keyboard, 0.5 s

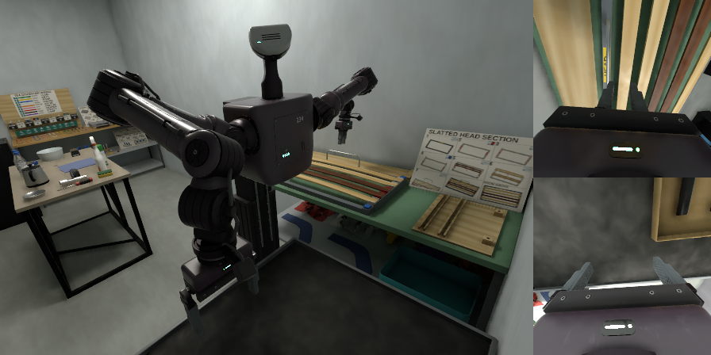R -105 398 342, 0 100 0, -73 0 -69, 110. L 395 465 1477, -13 98 -12, -72 -18 -67, 28. Base. Camera 1441, -4 40 91, 100 9 0

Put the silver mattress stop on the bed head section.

R> s1 L> a37 r6 s64 z49
